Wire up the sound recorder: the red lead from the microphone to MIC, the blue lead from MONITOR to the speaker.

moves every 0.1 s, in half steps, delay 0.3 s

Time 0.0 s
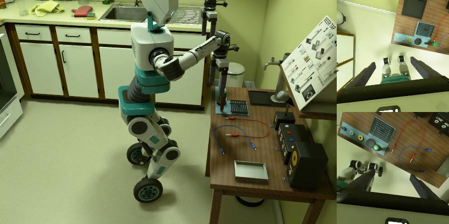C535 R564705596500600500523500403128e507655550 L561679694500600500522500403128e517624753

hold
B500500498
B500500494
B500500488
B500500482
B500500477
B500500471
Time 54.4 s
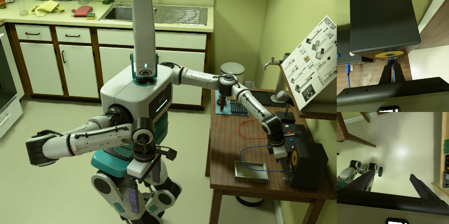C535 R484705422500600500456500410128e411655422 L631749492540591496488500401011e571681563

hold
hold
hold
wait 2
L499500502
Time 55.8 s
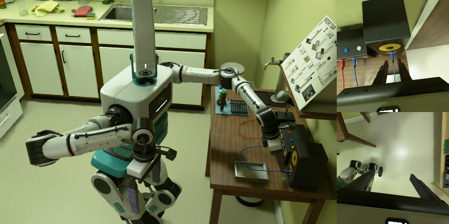C535 R484705422500600500456500410128e411655422 L623739493541591495488500401033e572675568

L435436509
L443446506501500503505
L456456504e492468502
L466468503
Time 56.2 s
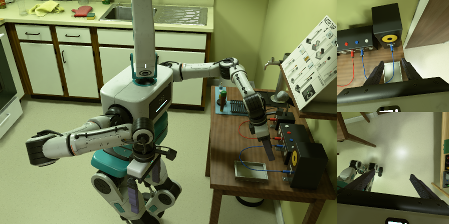C535 R484705422500600500456500410128e411655422 L608723495541591495487500401065e572665573

L481482501
hold
hold
hold
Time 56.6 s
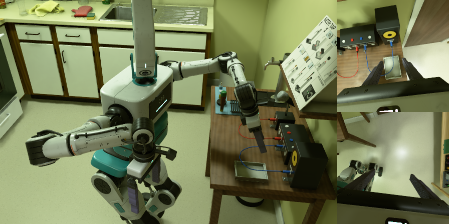C535 R484705422500600500456500410128e411655422 L599714496541591495488500401070e571659575

hold
hold
hold
hold
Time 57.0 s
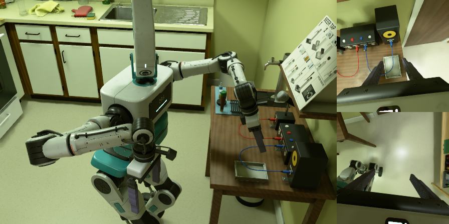C535 R484705422500600500456500410128e411655422 L599714496540591495488500401070e571658575

hold
hold
hold
hold
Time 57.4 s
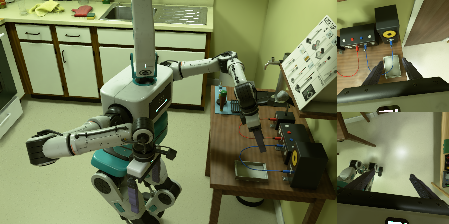C535 R484705422500600500456500410128e411655422 L599714496540591495488500401070e571659575

hold
hold
hold
hold
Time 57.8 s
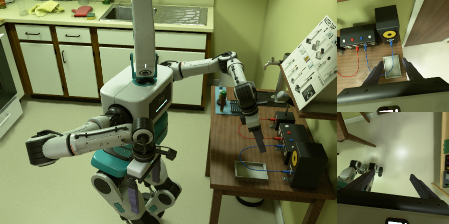C535 R484705422500600500456500410128e411655422 L599714496540591495488500401070e571659575

done
